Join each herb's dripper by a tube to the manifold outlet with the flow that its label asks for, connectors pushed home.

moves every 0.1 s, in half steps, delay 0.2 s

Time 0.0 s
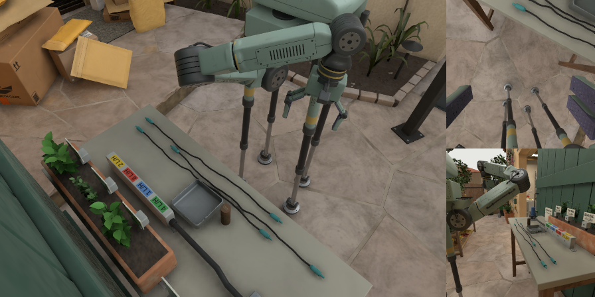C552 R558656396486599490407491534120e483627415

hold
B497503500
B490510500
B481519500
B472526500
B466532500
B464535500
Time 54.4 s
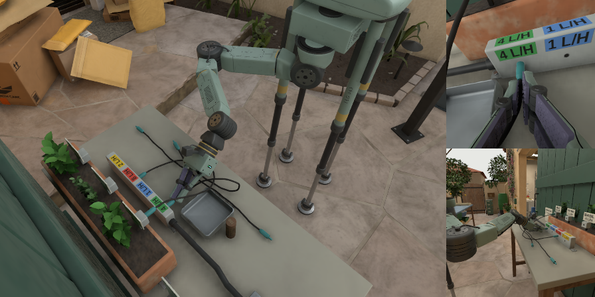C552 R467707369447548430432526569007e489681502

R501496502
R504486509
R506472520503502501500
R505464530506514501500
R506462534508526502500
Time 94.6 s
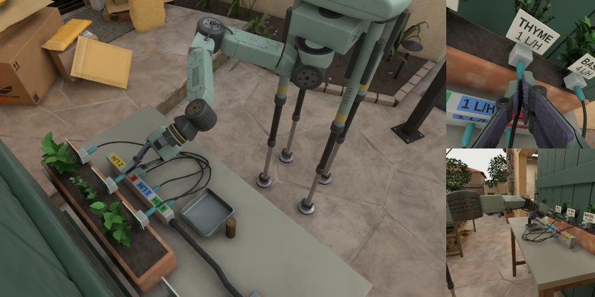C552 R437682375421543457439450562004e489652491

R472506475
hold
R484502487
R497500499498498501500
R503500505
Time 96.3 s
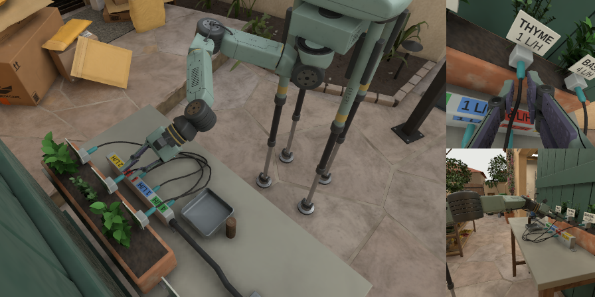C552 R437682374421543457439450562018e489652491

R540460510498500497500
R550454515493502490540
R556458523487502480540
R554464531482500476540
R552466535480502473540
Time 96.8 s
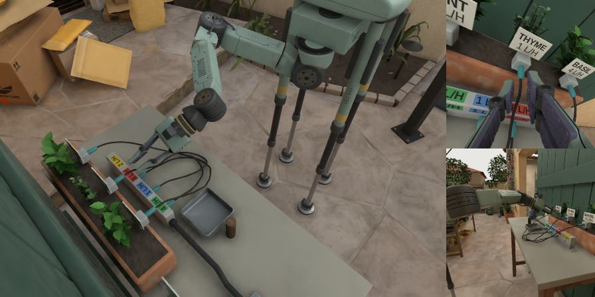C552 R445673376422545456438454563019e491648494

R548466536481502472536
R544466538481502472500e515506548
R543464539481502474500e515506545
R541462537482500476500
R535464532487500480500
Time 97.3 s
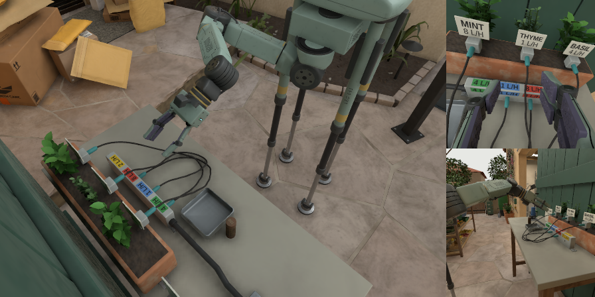C552 R459664386434554448431482570060e494649506

R528468527492500488500
R518478517497500495500
R508490509
R501498502
hold
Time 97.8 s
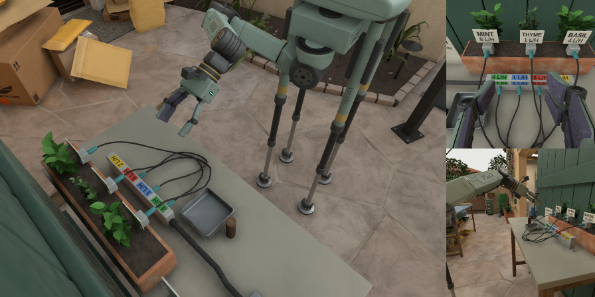C552 R468655394441557442430500571070e497650514

hold
hold
hold
hold
hold
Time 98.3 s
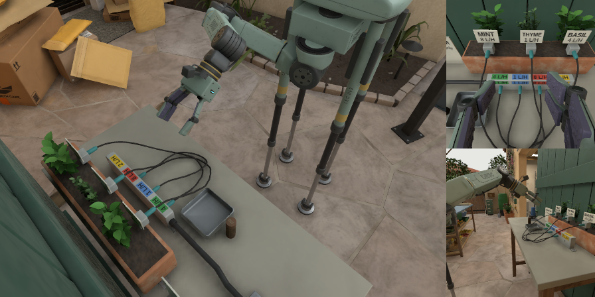C552 R468654394442557443430500571070e497650514

hold
hold
hold
hold
hold
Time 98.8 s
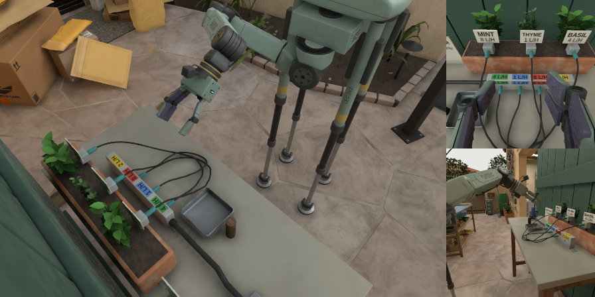C552 R468654394442557443430500571070e497650514

done
